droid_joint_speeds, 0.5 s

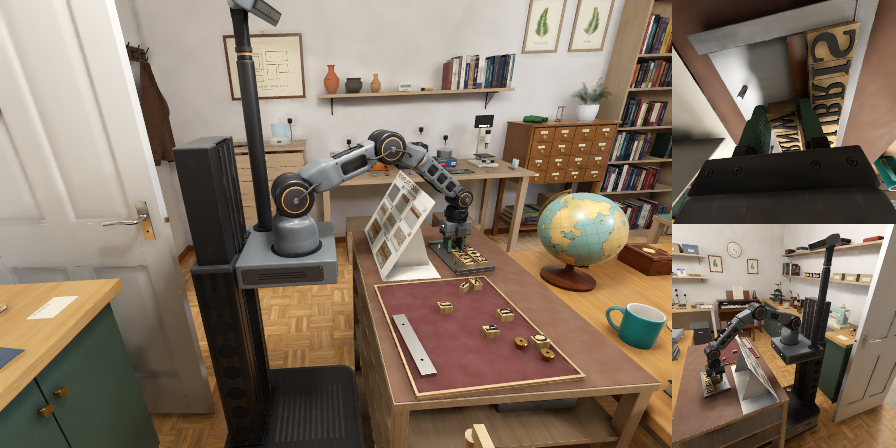R joints -14 62 69 0 49 -83, 617 135 37, 1 0 -100, 99 11 0, 37. Torso joints 578. Base. Camera 153 -907 574, 3 93 -38, 100 -5 -3

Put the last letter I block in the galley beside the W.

[0.10, -0.22, 0.24, 0.00, -0.03, -0.27, 0.57, 0.000, 0.000, 0.000, 0.000]
